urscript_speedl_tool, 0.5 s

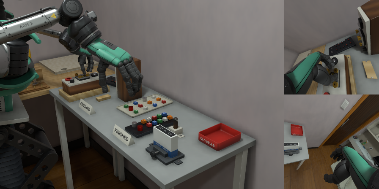R -67 302 766, 1 100 -1, 98 -1 -19, 60, tips 15 9 124, 21 84 125, 4 84 125, -12 85 122, -27 87 109. L -301 516 1576, 0 100 -1, -48 -1 -88, 24, tips 16 -27 125, 24 -67 125, 6 -66 125, -10 -40 63, -21 -40 56. Base. Camera 645, -1 39 92, 100 3 0

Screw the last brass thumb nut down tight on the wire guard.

speedl(in_tool([0.000, 0.000, 0.000, 0.00, 0.00, 0.00]), a=5) # right
rq_move(94) # right
set_thumb([0.000, 0.000, 0.000]) # right
set_index([0.000, 0.000, 0.000]) # right
set_middle([0.000, 0.000, 0.000]) # right
set_ring([0.000, 0.000, 0.000]) # right
set_little([0.000, 0.000, 0.000]) # right
speedl(in_tool([0.001, -0.001, 0.000, 0.01, 0.00, -0.76]), a=5) # left
rq_move(191) # left
set_thumb([0.000, 0.000, 0.000]) # left
set_index([0.000, 0.000, 0.000]) # left
set_middle([0.002, -0.001, 0.000]) # left
set_ring([0.000, 0.001, 0.002]) # left
set_little([-0.001, 0.002, 0.007]) # left
set_base([0.000, 0.000, 0.000])
